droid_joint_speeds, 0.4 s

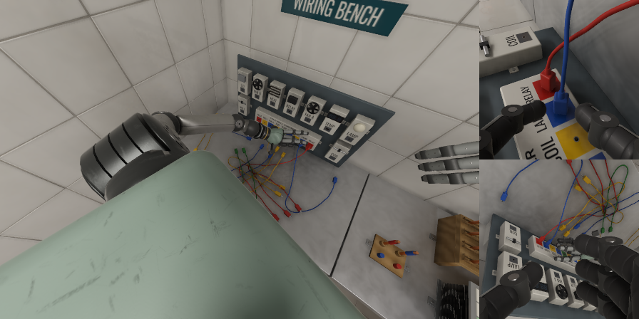R joints 131 41 -108 110 -58 36 23, 504 -73 1298, 5 44 -89, -87 46 18, 27, tips 0 -23 145, 23 21 146, 0 21 146, -23 21 146. L joints 15 56 -37 90 -19 15 28, 617 261 952, 65 -65 -38, -5 47 -88, 23, tips 0 23 144, 23 -85 141, 0 -19 146, -23 -86 141. Torso joints 859. Base. Camera 101 54 1572, 34 42 -84, 77 -64 0

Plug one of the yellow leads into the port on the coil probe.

[0.00, -0.01, -0.01, -0.02, 0.00, 0.00, -0.01, 0.79, 0.000, 0.000, 0.000, 0.000, 0.000, 0.000, 0.000, 0.000, 0.000, 0.000, 0.000, 0.000, 0.37, 0.22, -0.25, 0.42, -0.57, -0.91, -0.29, 0.78, 0.000, -0.006, 0.002, 0.000, -0.019, -0.014, 0.000, 0.000, 0.000, 0.000, -0.018, -0.015, 0.000, 0.000, 0.000, 0.000]
